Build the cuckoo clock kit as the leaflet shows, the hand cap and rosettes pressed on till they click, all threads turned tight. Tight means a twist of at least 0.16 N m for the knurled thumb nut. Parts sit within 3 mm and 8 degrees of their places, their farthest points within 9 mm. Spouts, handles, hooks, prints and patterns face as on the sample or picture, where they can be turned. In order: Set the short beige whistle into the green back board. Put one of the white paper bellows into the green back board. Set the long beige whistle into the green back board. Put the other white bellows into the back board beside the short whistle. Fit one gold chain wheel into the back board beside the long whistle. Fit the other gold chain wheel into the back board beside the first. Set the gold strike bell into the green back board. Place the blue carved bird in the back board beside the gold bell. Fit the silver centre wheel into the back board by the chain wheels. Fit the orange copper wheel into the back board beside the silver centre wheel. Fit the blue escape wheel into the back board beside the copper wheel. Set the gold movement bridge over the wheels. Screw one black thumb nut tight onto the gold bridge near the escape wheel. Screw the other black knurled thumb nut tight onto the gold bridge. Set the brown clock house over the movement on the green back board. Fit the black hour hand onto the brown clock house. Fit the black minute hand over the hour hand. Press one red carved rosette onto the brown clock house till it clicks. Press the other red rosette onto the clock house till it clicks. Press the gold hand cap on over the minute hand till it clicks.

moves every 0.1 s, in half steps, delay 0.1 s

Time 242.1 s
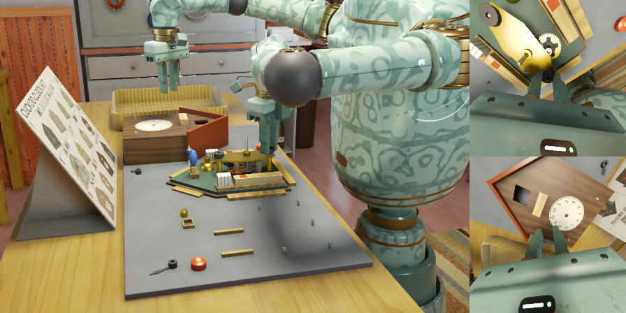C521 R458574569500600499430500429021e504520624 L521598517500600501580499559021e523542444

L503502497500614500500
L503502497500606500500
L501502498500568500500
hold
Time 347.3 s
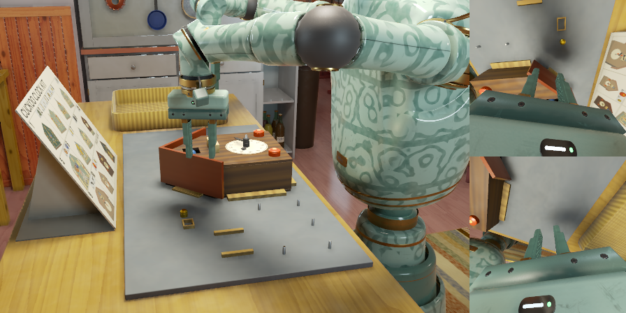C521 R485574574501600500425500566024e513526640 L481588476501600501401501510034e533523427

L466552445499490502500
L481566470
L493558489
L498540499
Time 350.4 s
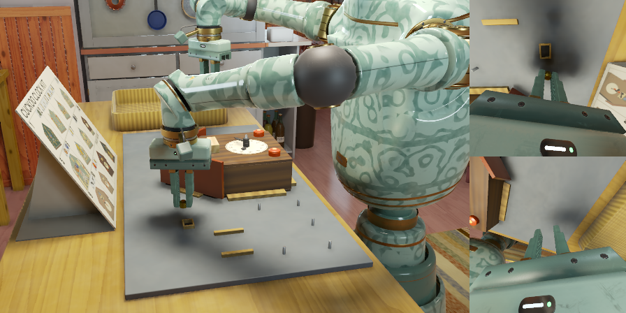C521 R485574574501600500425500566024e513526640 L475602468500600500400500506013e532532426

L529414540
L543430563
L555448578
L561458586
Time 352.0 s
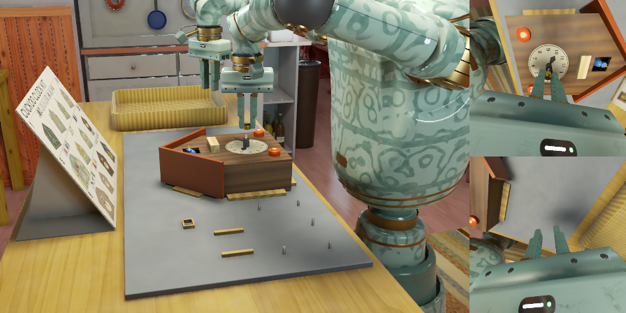C521 R485574574501600500425500566024e513526640 L508583514501600500400501505013e526510447

L498502499
hold
hold
L502502501
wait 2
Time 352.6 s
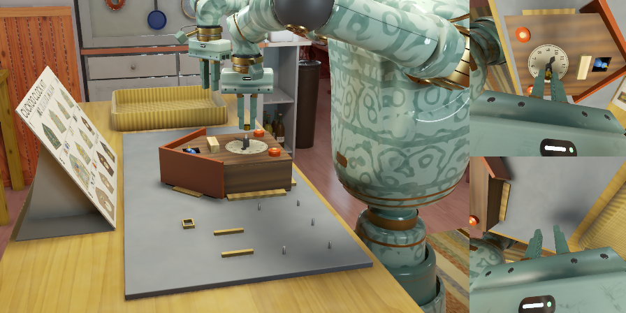C521 R485574574501600500425500566024e513526640 L508583515501600500400501506013e526510447

L498508499
L498514499502498501500
L498516499
L501516498
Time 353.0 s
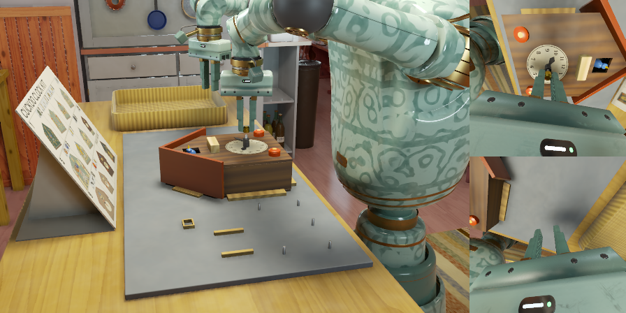C521 R485574574501600500425500566024e513526640 L508585514501600500400501505013e526512447

L501514498
L502514501
L502516501
L502516501
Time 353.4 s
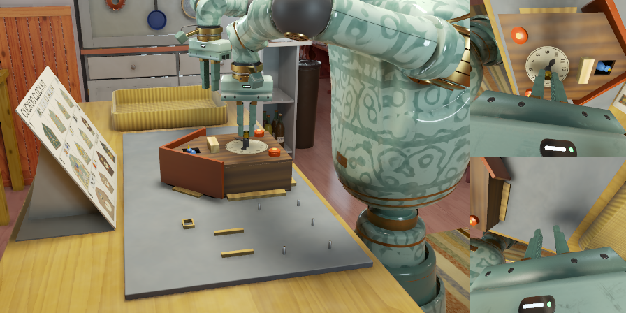C521 R485574574501600500425500566024e513526640 L508588514500600500400500505013e525513447

L502520501
L502526501
L502532501
L502536501
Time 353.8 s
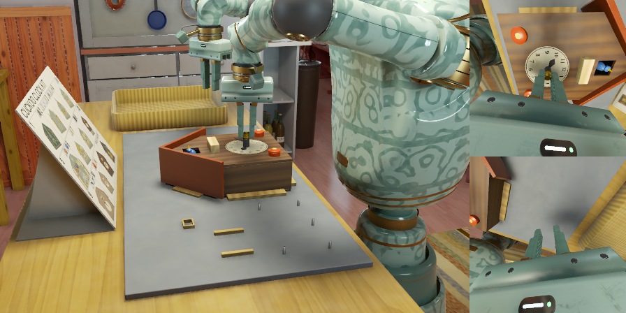C521 R485574574500600500425500566024e513526640 L508588514500600500400500505013e525514447

hold
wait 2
L502532501
L502536501
L502538501
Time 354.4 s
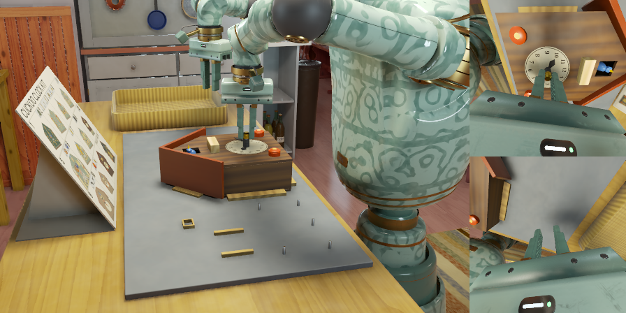C521 R485574574500600500425500566024e513526640 L508589514500600500400500505013e525514447

hold
hold
L503524500
L503512500
L503504500
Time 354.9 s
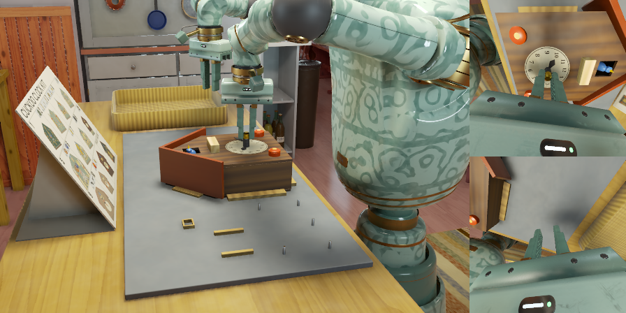C521 R485574574501600500425500566024e513526640 L508589514500600500400500505013e525514447

L502498501
L502496501
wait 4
L503500500
L503502500498500499511
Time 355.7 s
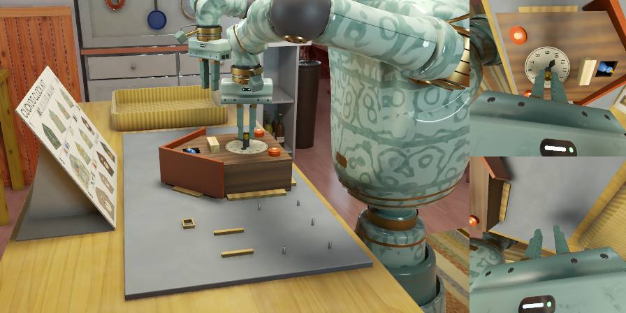C521 R485574574501600500425500566024e513526640 L508589514500600500400500505013e525514447

hold
hold
hold
L500500500
L500478500
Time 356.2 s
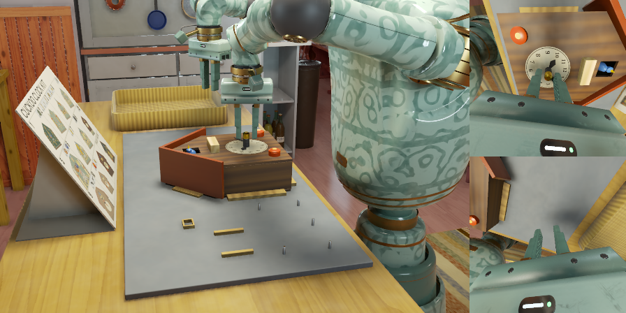C521 R485574574501600500425500566024e513526640 L508589514501600500400501505024e525514447

L501454493
L503440466
L505442436
L502464408
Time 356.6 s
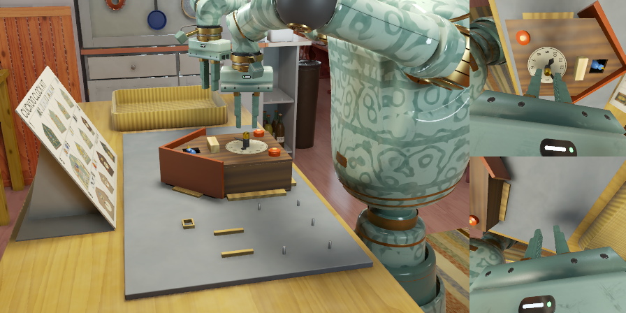C521 R485574574501600500425500566024e513526640 L508580511501600500400501505024e528509444

L502486389
L503500385
L505502383
L505500383
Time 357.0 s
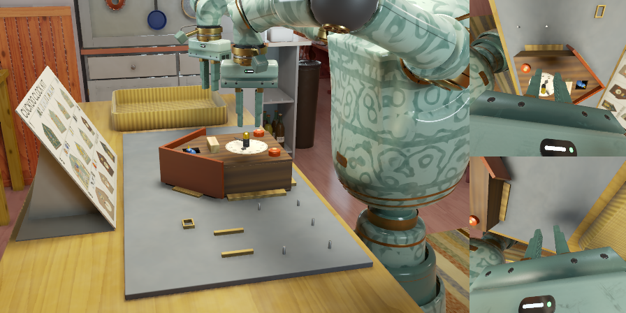C521 R485574574501600500425500566024e513526640 L508575490501600501400501505024e539508425

L503500382497500500500
L503500382
L504502388
L504502409
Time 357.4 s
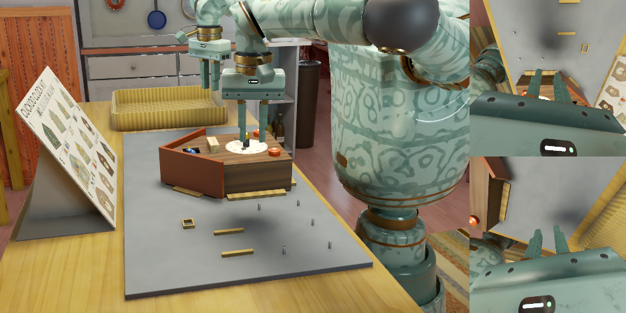C521 R485574574501600500425500566024e513526640 L509574466500600500400500505024e553513409

L503502437
L502502467
hold
hold
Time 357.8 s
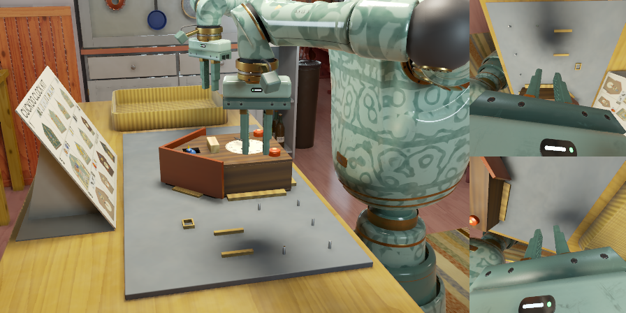C521 R485574574501600500425500566024e513526640 L509574452501600500400501505024e562517403

hold
L501502498
hold
hold
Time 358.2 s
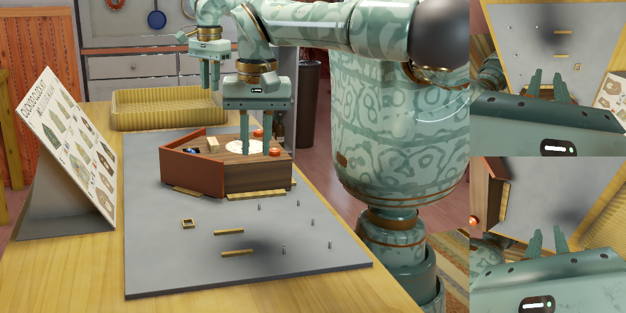C521 R485574574501600500425500566024e513526640 L509574451501600500400501505024e562517403

hold
hold
hold
hold
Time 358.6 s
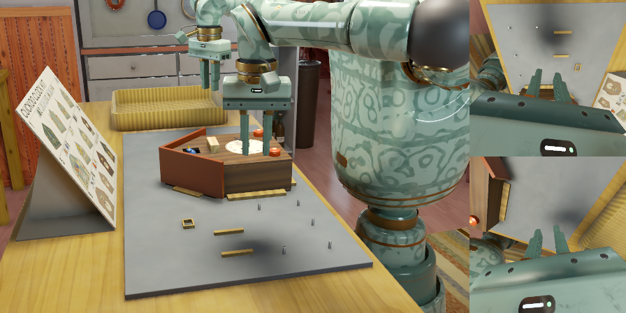C521 R485574574501600500425500566024e513526640 L509574451501600500400501505024e562517403

hold
hold
hold
hold
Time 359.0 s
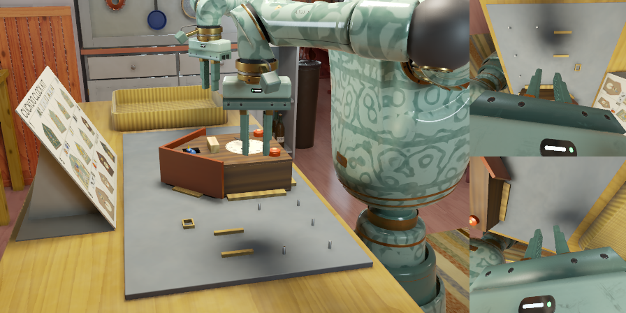C521 R485574574501600500425500566024e513526640 L509574451501600500400501505024e562517403

done
